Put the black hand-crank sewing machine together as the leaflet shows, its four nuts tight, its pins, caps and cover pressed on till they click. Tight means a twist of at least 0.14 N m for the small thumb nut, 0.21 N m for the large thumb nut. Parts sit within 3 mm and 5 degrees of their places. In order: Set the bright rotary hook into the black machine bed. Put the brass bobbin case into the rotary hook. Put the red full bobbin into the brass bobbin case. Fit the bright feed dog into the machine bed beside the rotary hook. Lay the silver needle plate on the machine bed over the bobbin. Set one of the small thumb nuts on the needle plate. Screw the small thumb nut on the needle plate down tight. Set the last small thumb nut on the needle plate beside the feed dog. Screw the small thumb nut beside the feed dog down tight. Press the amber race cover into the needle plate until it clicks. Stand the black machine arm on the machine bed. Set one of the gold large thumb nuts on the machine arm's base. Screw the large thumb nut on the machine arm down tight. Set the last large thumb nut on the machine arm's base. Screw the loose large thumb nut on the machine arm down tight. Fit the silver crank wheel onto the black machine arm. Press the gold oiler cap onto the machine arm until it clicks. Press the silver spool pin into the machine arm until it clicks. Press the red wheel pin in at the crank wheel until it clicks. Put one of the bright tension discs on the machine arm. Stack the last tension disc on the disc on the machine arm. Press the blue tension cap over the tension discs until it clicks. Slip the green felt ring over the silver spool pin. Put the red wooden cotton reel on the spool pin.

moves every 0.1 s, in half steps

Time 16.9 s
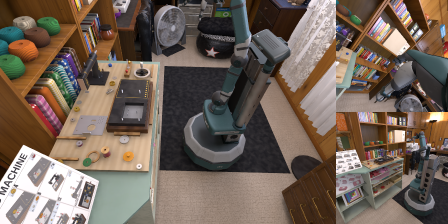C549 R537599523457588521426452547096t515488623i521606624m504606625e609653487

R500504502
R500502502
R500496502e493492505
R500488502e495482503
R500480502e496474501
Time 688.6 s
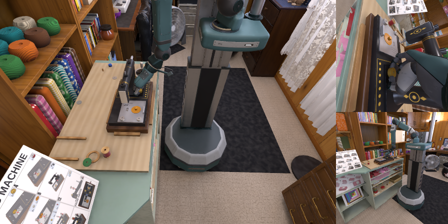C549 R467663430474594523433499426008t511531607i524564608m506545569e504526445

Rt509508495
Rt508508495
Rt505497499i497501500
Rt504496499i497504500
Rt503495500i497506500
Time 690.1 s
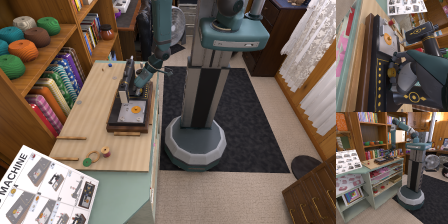C549 R467663430473594523432499426007t508530607i528560607m506545569e504526445

Rt508508497i495494497
Rt508508496i494494497
Rt508508495i494493496
Rt508508495i495493496
Rt508508495i496492495
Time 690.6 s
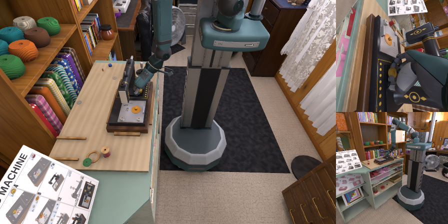C549 R467663430474594523433499426009t513531607i522564608m506545569e504526445

Rt508508495
Rt504497499i496500499
Rt504496500i497503500
Rt503495500i497506500
Rt500497500i499507500
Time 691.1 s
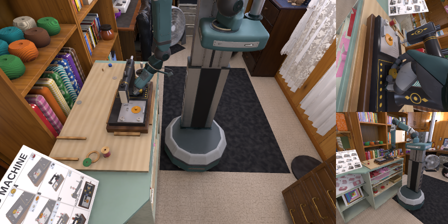C549 R467664430475594523433500426012t519527606i519563607m506545569e504526444

Rt494498500i503506500
Rt489501500i509504501
Rt486503500i511501501
Rt490504500i510500501
Rt497507499i503495499
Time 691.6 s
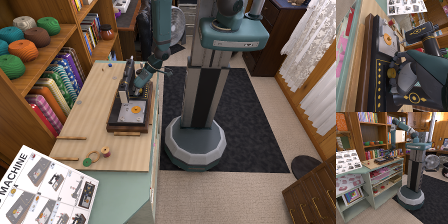C549 R466663430474594523432499426013t505527607i529565607m506545569e504526445

Rt504510498i497491498
Rt507513497i494489497
Rt509509498i495493498
hold
Rt509508497i495494497
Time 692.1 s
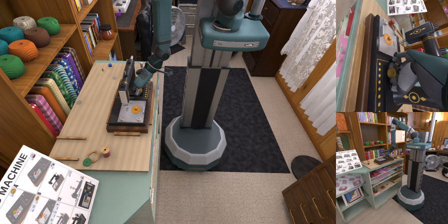C549 R467663430473594523432499426007t507531607i527561607m506545569e504526445

Rt509508496
Rt510508495i495493496
Rt510508495i495493495
Rt510508495i494492495
Rt510508495
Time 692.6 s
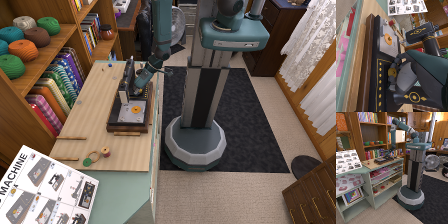C549 R467663430474594523433499426009t512531607i523564608m506545569e504526444

Ri498491496
Rt505497500i498502500
Rt504496499i498505500
Rt503496499i498506500
Rt498497500i502506500
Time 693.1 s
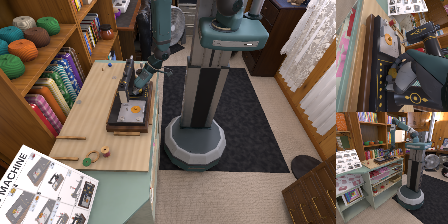C549 R467664430475594523433500426013t519526606i519563607m506545569e504526444

Rt491499500i507505500
Rt487502500i511503500
Rt487503500i511501501
Rt494505500i506497500
Rt502509499i499492499
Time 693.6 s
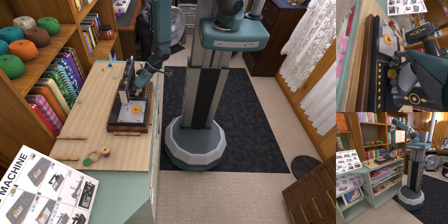C549 R467663430474594523432499426013t504527607i530565607m506545569e504526444

Rt507513497i495489497
Rt508511497i494491497
Rt507509497
Rt508508497
Ri495494497
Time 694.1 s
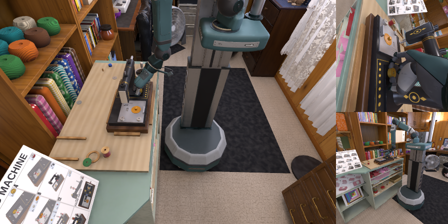C549 R467663430473594523433499426007t508531607i528561607m506545569e504526445

Rt509508496i494494497
Rt509508495i494493496
Rt509508495i495492495
Rt508508495i495491495
Rt508508495
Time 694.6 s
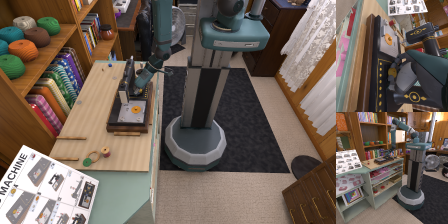C549 R467663430474594523433499426009t514531607i522565609m506545569e504526445

Rt504497500i496500499
Rt504496499i497503499
Rt504496499i498506500
Rt499497500i500507500
Rt493499500i505506500
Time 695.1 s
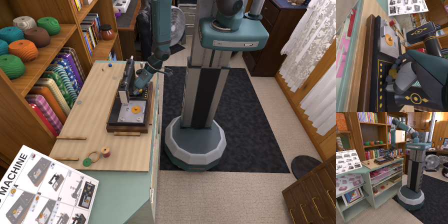C549 R467664430475594523433500426014t519525606i519563607m506545569e504526444

Rt488501500i510504500
R494498504t487503500i512502501
Rt491504500i508500500
R498502506t499508499i502495499
Rt505512497i496491498
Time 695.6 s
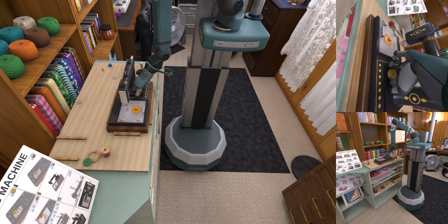C549 R467663430473594523433499426012t504528607i530564607m506545569e504526444

Rt507514496i494489497
Rt508509498i495492498
R498504500t508508497
Rt509508496i495494496
Rt509509495i495494496
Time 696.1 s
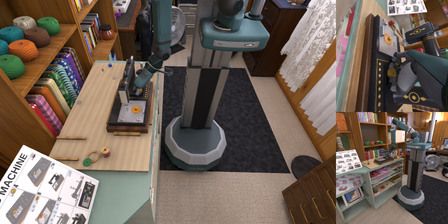C549 R467663430473594523432499426007t508530608i528560607m506545569e504526445

Rt509508495i494494496
Rt509508496i494493496
Rt509508496
Rt509508495i496491495
hold
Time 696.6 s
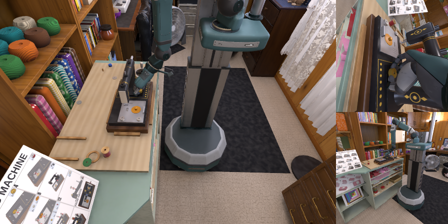C549 R467664430474594523433500426009t513530607i521564608m506545569e504526444

Rt506497499i497503499
Rt506495500i497506500
Rt504495500i498506500
Rt496497500i503507500
R492498508t490500500i508505500
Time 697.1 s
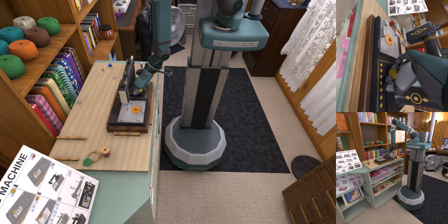C549 R467664430475594522432500426014t518525606i520563607m506545569e504526444

Rt486503500i511503501
Rt489504500i511501501
Rt496506499i505498500
Rt503510498i498492498
Rt507513497i494489497
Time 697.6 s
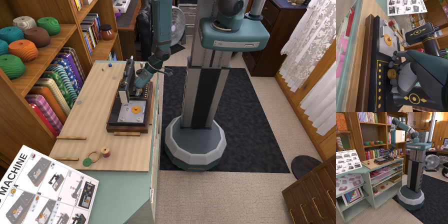C549 R467663430473594523432499426010t505529607i530562606m506545569e504526444

Rt508511497i495492497
R496504502t507509497i495493497
Rt507508497i495494497
Rt508508496i495494497
Rt508508495i494494496
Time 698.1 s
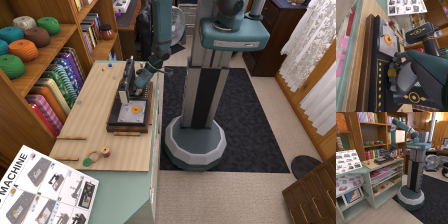C549 R467663430473594523433499426008t510531607i527562608m506545569e504526445

Rt508508495
Rt508508495i494492495
Rt508508496
Rt508508496i497490495
R490502502t505497500i497500499
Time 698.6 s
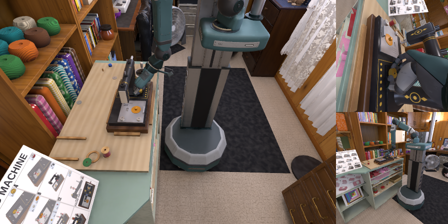C549 R467664430474594523433500426010t516530607i520564608m506545569e504526444

Rt503496499i497504499
Rt502496499i497506499
Rt498497500i500507500
Rt492499500i505506500
R492498508t487501500i510503500
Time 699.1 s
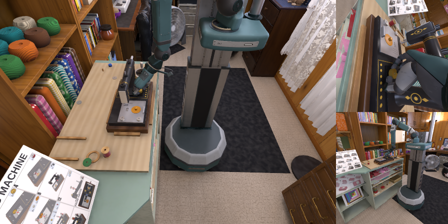C549 R467664430475594522432500426014t516525606i520563607m506545569e504526444

Rt487503500i512502501
Rt493505500i508500500
Rt501509499i501494499
Rt505513497i495490498
Rt508512497i494490497
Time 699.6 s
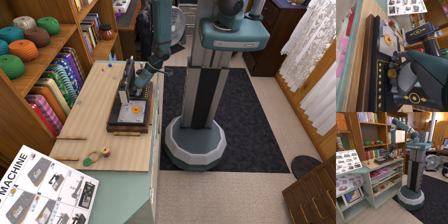C549 R467663430473594523432499426009t507529607i529561606m506545569e504526444

Rt507510497
R494504502t507509497i496494497
Rt507509496i495494497
R494504502t508509496i494495497
Rt508508495i494494496
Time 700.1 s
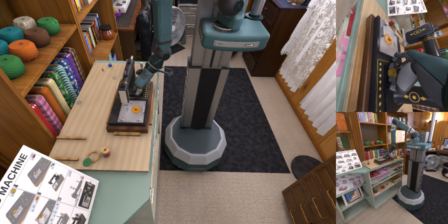C549 R467663430473594523433499426007t511531608i526561608m506545569e504526444

Rt508508495i494493496
Rt508508495
Rt508508495
Rt505497499i496501499
Rt505497498i497504499
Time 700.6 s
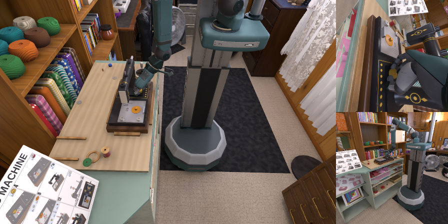C549 R468664430475594523433500426010t516529607i520563608m506545569e504526444

Rt503495499i496507500
Rt499496500i498508500
Rt494498500i503508500
Rt488501500i508505500
Rt486503500i511503500
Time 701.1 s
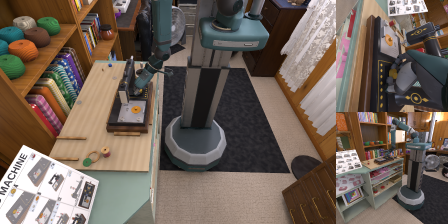C549 R467664430475594522432499426014t514525606i522562607m506545569e504526444

R492500506t490504500i510502500
R496502504t498507500i505498500
Rt505511498i498493499
R498502508t508513496i495490497
Rt509511497
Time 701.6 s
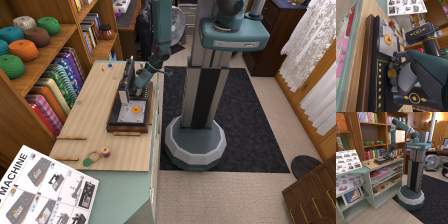C549 R467663430473594523433499426008t506530607i529560607m506545569e504526444

Rt508509497i495493497
Rt508509496i494493496
Rt508509495i493494496
Rt508509495i493493496
Rt508508495
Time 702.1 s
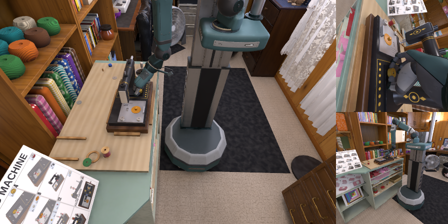C549 R467663430473594523433499426009t513531607i525565608m506545569e504526445

Rt508508495i495490495
hold
Rt507509496
Rt503497500i498500499
Rt502496500i498503499
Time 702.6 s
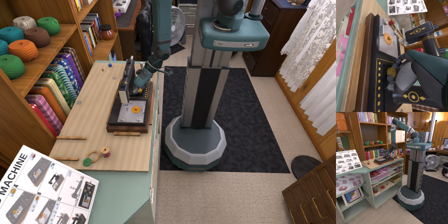C549 R467663431473594523433499426012t518529606i518566608m506545569e504526445

Ri499504499
R500504500t497497500i503503500
Rt491500500i509500500
Rt487502500i513497500
Rt487503500i511496500
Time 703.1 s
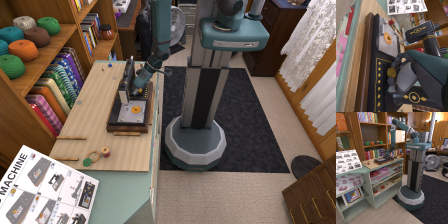C549 R466663430473594523432499426016t511526606i525568607m506545569e504526445

Rt494505500i505494500
Rt502509499i499491499
Rt507512498i495489497
Rt508509498i494491497
Rt509508498
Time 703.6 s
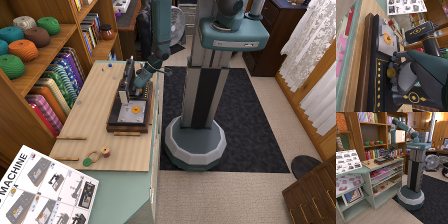C549 R466663430473594523432499426006t506532606i529560607m506545569e504526445

Rt509507497
Rt510507497i495493496
Rt510507496i494494496
Rt512507496i494493496
Rt512507495i494493495
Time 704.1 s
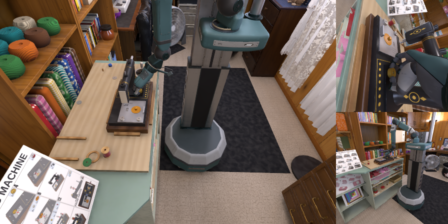C549 R467663430474594523433499426007t508532607i525563608m506545569e504526444

Rt512508495
Ri497491495
Rt508498498i496502499
Rt508497498i496505499
Rt508496498i496507499
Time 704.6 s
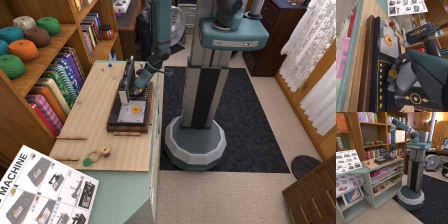C549 R467664429475594522433500426011t516527607i520562608m506545569e505526444

Rt501498499i499508500
R494498510t494499500i505507500
Rt488501500i509505500
Rt486503500i511503500
Rt491504500i509502500
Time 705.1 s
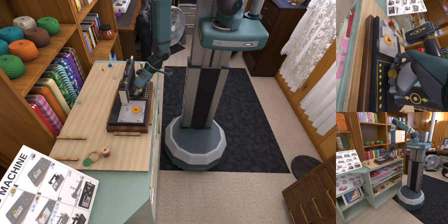C549 R467664429475594522432499427013t511525606i524563607m506545569e505526444

R494502510t498508499i502496499
Rt504513497i496491498
R488504510t506515496i494489497
Rt508510497i496493498
R494504504i495493497
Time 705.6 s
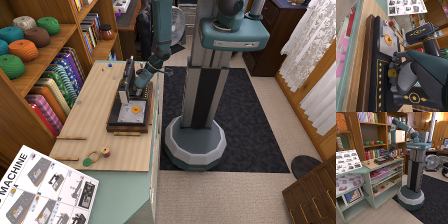C549 R467663430473594523433499426008t507530608i528561607m506545569e504526444

Rt508509496
Rt508509495i494493496
Rt509509495i494492496
R492504504t509509495i494492496
R494504502t508509495i495491495
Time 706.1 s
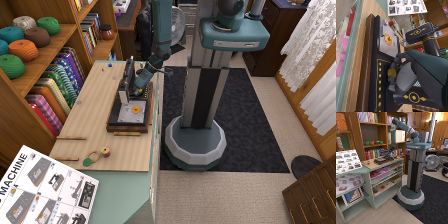C549 R467663430473594523433499426010t515530607i523565608m506545569e504526445

Rt506509495i496490495
Rt506509496
Rt503497500i498501499
Rt503496500i499504499
Rt501496500
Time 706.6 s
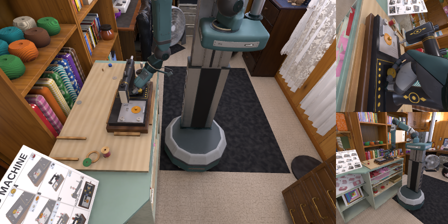C549 R467663430473594523433499426012t518528606i518565608m506545569e504526445

Rt496498500i504503500
Rt490500500i510500500
R502502502t486502500i513497500
Rt489503500i510495500
Rt496506500i504493500
